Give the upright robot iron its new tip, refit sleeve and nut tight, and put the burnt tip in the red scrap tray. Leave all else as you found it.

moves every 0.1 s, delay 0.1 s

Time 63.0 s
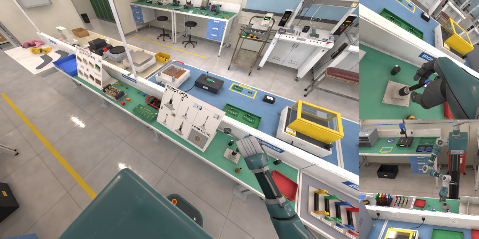C553 R587653313500600500575500566023t515528624i524566625m506566625r490540566l478540559e587618217

hold
Rt500504500i500496500m500495500
Rt500504500i500496500m500495500
Rt500504500i500496500m500495500
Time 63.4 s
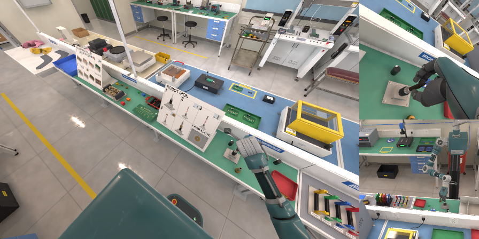C553 R587653313500600500575500566010t515534624i523560625m506558625r490540566l478540559e587618217

Rt500504500i500496500m500495500
Rt500505500i500496500m500495500
Rt500499500i500496500m500495500
Ri500496500m500500499
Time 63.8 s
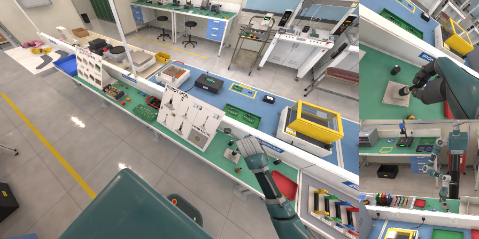C553 R587653313500600500575500566005t515536625i524556625m506554626r490540566l478540559e587618217

Rt500499499m500501499
Rt500508498i500500499m500498499
Rt501511498i499498499m500495499r500500497l501500498
Rt501508499i499499499m500496499
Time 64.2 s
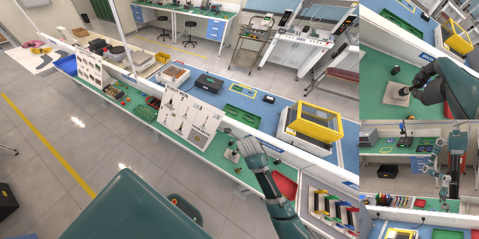C553 R587653313500600500575500566003t515537624i524556625m506554625r490540565l478540559e587618217

R498498500i499497499r500500497l501500497
R499491500m499496498r500500497
R499483500l500500498
R499475500t500507498r500500497l500500498e508493506
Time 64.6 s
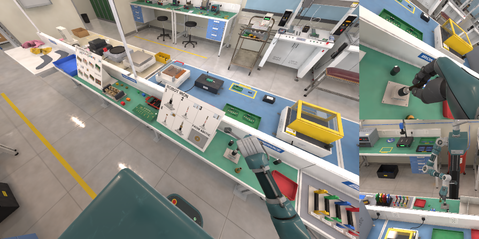C553 R587650313500600500575500566002t515537625i523556625m506553625r490540561l479540556e588617217

R500471499e510492507
R507472495501502499500e510492500
R515478488503505498500m500498499r500501499l500501499
R526490480506508496500
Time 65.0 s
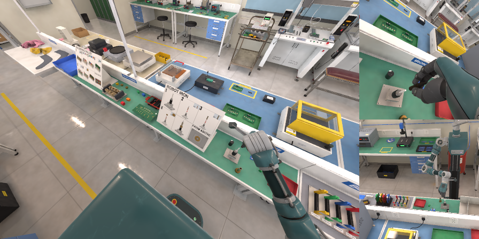C553 R590639311502600502578497563002t515537625i523556625m506552625r490540560l479540554e592614217

R534503475508511495500
R537510473509512495500
R537511473509511495500e505494461
R537510473509511495500e505492462
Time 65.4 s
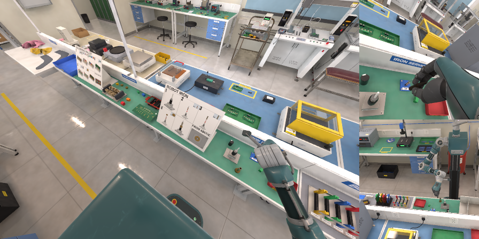C553 R606641301510599514586485549002t515537625i523556625m506553625r490541559l478541554e594613201

R538510473509512495500e502492464
R538510473510512496500e500492466
R537510474510511496500e499492468
R537511473510511496500e498492471
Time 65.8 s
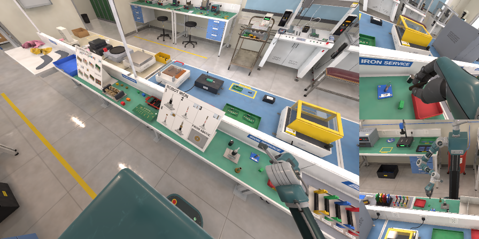C553 R626646289520594527592472528002t515537625i523556625m506553625r490541559l478541554e594609187

R537511473510511497500
R536513474511511497500
R533518476512511497500
R526526481512511498500t499507498m500497499r500501499e485509491
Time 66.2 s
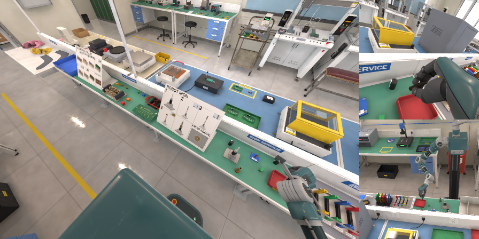C553 R640652280528589537594466511002t515537625i523556625m506553625r490541559l478541554e591608177

R517532486511511498500e481515499
R508533492509509498500l500500499e480518504
R501529497507506499500t500508497i499496499m500496498r500501499
R498517499t500507498r499501498l500501499
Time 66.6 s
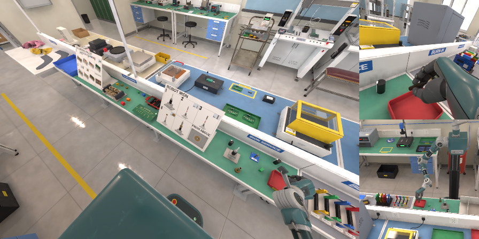C553 R646665276534583545593464495002t514538625i523556625m506553625r490542558l478541553e583615178

Rt500506498i500497499m500497498r500500499
Rl501500500
R499499500r500500501
R499501500
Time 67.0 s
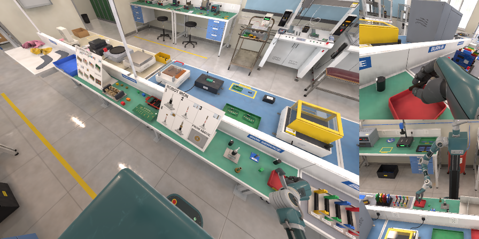C553 R646666276534582545593464494001t514538624i524556625m506553625r490542558l479541552e582616178

R499509499
R498518498
R498522497500501499500
R499520497
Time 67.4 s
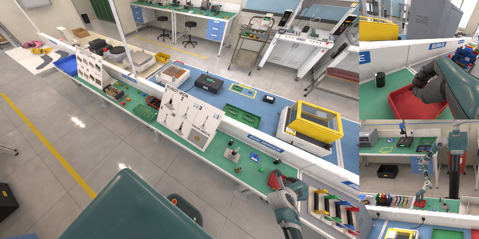C553 R645674275535582545593464493002t514538624i524556625m506553625r490542558l479541553e580618180

R498512498
hold
hold
R499500500
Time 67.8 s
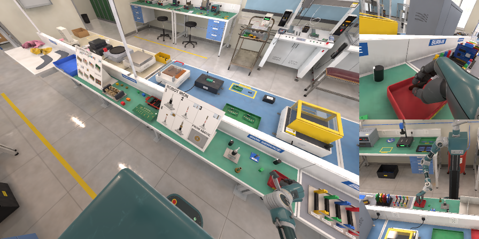C553 R645676275536582545593464493001t514538624i524556625m506553625r490542558l479541553e578619181

hold
R499499500500499500500t500504499m500498499
Rt500501500i500499500m500499500
R499499500499499499500t500499500i500501500m500501500
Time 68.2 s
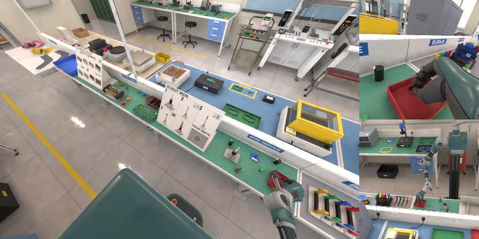C553 R646676275535582545593464494003t514537625i524556625m506553625r490542558l479541553e579619181

R499499500499499499500t500499500i500502500m500501500
Rt500498500i500502500m500502500
Rt500498500i500503500m500503500
R498497499t500495500i500505500m500508500r500499501l500500501
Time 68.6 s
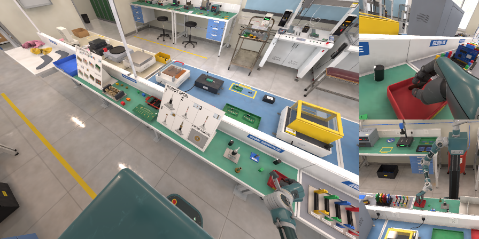C553 R646676275535582545593463495008t514534625i524559625m506556625r490542558l479541553e579619181

R498488499t500492500i500509500m500511500r500500503l500499504
R499478500501501501500i500507500r500501504e508492493
R499469500m500506500r500500504l500500503e512488491
R498465501500500500500l500500502e513487491
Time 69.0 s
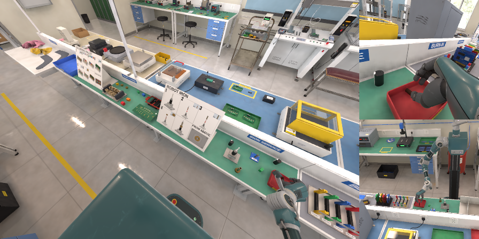C553 R646668275535582545593464494024t514527625i524566625m506566625r490542562l478540556e581616178

R494464508496497500500r500500502l500500502e516487496
R490467516492494501500r500500502
R485478524488491501500
R482490529487488502500r500499501l500499501
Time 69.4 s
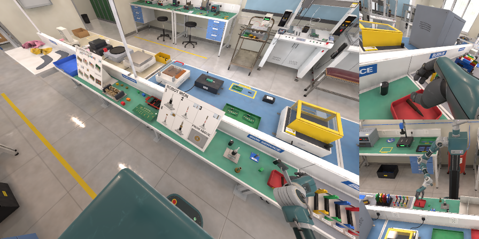C553 R642656281531587539593465505025t514527625i524567625m506567625r490542564l478540558e588612180

R481496530487487502500
R481497529487487503500r500499501
R481498529487487503500r500499501l501500501
R482498529487487503500e513496528
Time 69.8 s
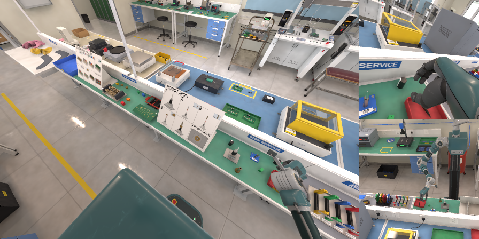C553 R634655293521594526592472528025t514527625i524567625m506567625r490541565l478539559e593612190

R482498530488487504500e512495530
R482498529488487505500
R481501529488486506500
R482505528489487505500
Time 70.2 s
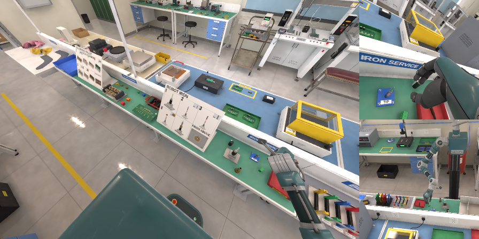C553 R626656305511599511585485550025t514527625i524567625m506567625r490540566l479539560e597610203

R486516520493490504500
R491527511496494503500
R496532504
R498531501
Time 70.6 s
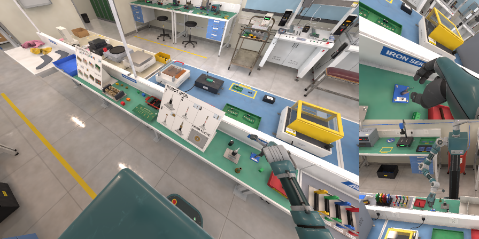C553 R622667311505600504580494559025t514527625i524567625m506567625r490540566l479539560e594612211

R498527499
R498521499e496503502
R499511500
R499503500
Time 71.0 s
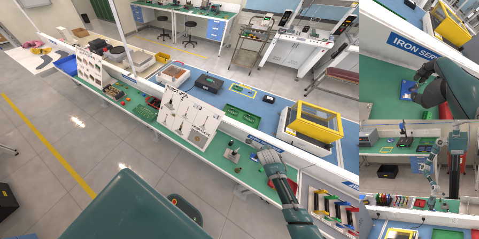C553 R622675311505600504581493559025t514527625i524567625m506567625r490540566l479539560e592614212

hold
hold
R499498499t501504499i500497500m500498500
R500498499t501507499i500495500m500496500
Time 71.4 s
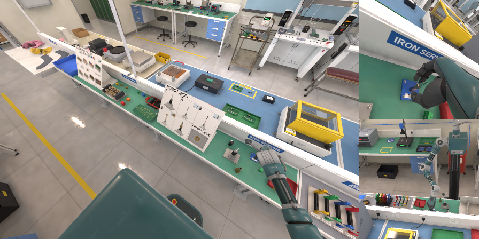C553 R622675310505600504580493559024t514527625i524566625m506567625r490540566l479539560e592614212

Rt501506500m500496500
Ri500495500m500496500
Rt500503500i500495500m500496500
Rt500504500i500495500m500496500
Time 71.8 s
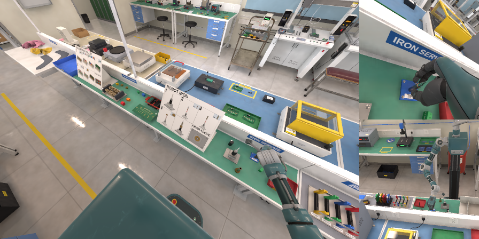C553 R623675310505600504581493559012t515533625i524560625m506562625r490540566l479539560e592614211

Rt500505500i499495500m500496500
Rt500504500i499495500m500495500
Rt499500500i500494500
Ri500499499m500495500
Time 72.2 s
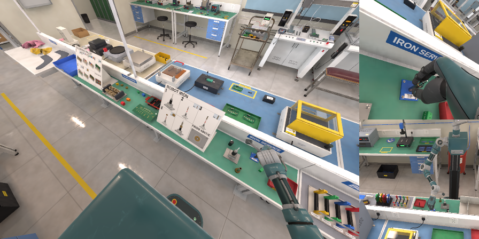C553 R623675310505600504580493559005t515536625i524554626m506556625r490540566l479539560e592614212

Rt500504499i500498499m500500499
Rt501510497i499498499m500499499r500500499l500500499
Rt502513496i499496499m500499498r500500497l500500497
R499498500t501508498m500497499l501500497
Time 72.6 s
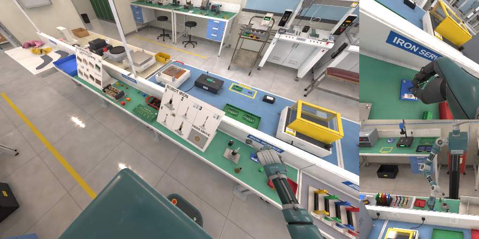C553 R623675310505600504581493559002t515538624i524555626m506557625r490540565l479539559e592614212

R499491500r500500497
R499482500r500500497l501500498
R499472499t501507498m500496498l500500498
R498464499r500500497l500500498
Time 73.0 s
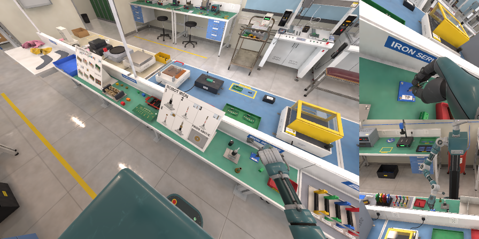C553 R623666310505600504581493559002t515538624i524554626m506556625r490540561l479539555e594613210

R493458500r500500497l500500498
R485456502t501508497i499495498l500501498
R474460503500499500500r500501498l500501498e506494504
R464466503t502510497m500496498l500501498e503498507
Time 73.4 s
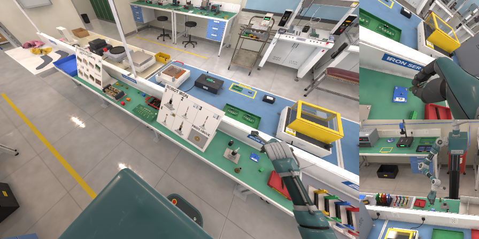C553 R615649311505600505580493559001t515538624i524553625m506556625r490541558l479540553e597610211

R458470503499499500500m500495498r499501498
R455474504499498500500l500501499
R455482504r500501499l500501499
R457490503
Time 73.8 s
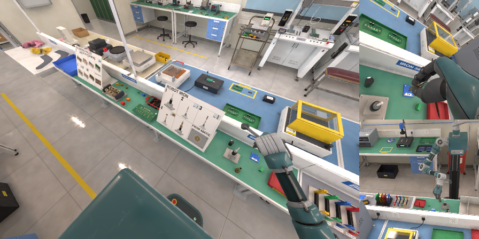C553 R599640313506600504579493561001t515539624i524554625m507556625r490541557l478541551e595612216

R463497503
R470502502500500500500r499501499
R482503501
hold
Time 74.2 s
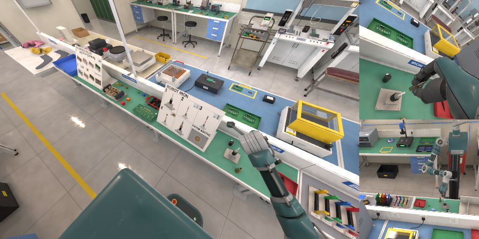C553 R587640313506600504579493561001t515539624i524554625m507556625r490542556l478542551e590615220

hold
hold
hold
R498499500
R497502500
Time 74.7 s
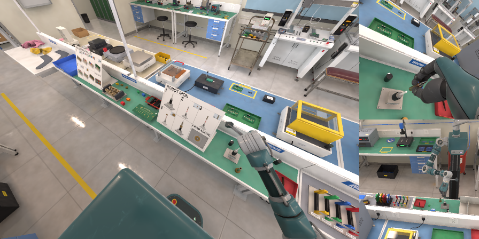C553 R587640314505600504579493561001t515539624i524554625m507556625r489543556l478542551e590615220

R497507499
R497511498
R498511499
R498509500e501499497
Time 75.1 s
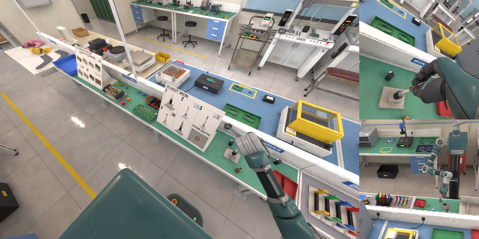C553 R586644313505600504579493561001t515539624i524554625m507556625r489543556l478542551e589616219

R498508500
R499506499
hold
R498500500
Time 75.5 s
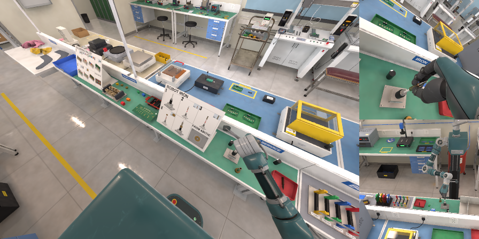C553 R586647313505600504579493561001t515539624i524554625m507556625r489543556l478542551e589616218

hold
hold
R499504500
R499509500
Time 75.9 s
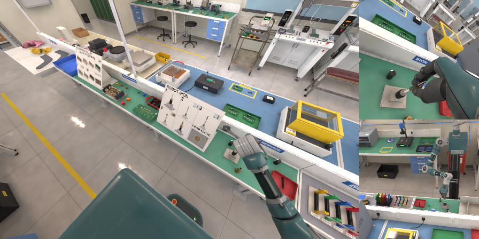C553 R586647313505600504579493561001t515539624i524554625m507556625r489543556l478542551e589616218

R498511499
R498511499
R499511500
R499510500
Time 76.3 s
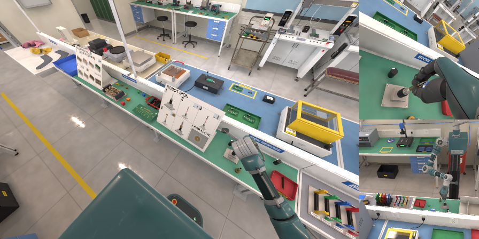C553 R586653313505600504579493561001t515539624i524554625m507556625r489543556l478542551e588618217

R498506500
hold
hold
R498501500500499500500t501505499i499498500m500497499
R498501500500498500500t500499500i500500501m500499500
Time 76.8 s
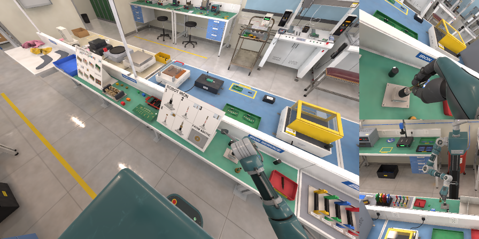C553 R586654314506600504579493561001t515539624i524553625m507556625r489543556l478542551e587618217

Ri500501500m500501500
Rt500499500i500502499m500502500
Rt500498500i500503499m500503500
R498498499t500497500i500503500m500503500
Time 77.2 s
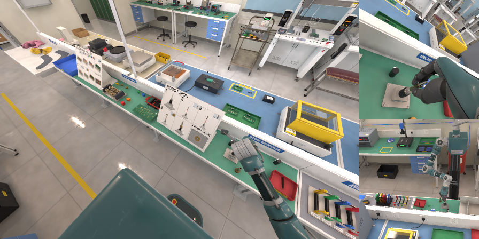C553 R586654313505600504578493562005t515536625i524555625m507558625r489543556l478542551e587618216

R499487499t500492500i500510500m500509500r500500503l501498502
R499476499t500490500i500511500m500512500r500499504l501497503
R499471500500501500500m500508500r500498507l500498505
R499471499m500502500e508492508
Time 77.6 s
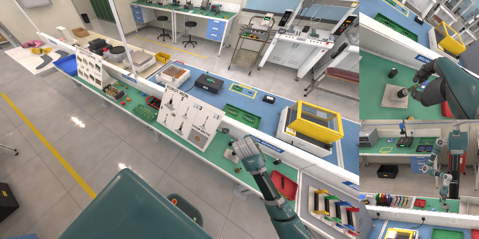C553 R586646313505600504578493562026t515527625i524566625m507569625r490541560l478539554e589617218

R500473492499496500500r500500504l500500502
R501479484498490500500r500500502l501500502
R502489476498486501500r500500502
R502499473498483502500l501500502
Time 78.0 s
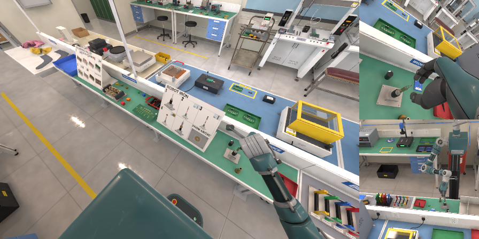C553 R587637307504600503570495571027t515526625i524568625m507568625r490541564l478539557e595612212

R502505471498482502500r500500502
R502508472498482502500l500500502
R502515473498483502500
R502522476499485502500
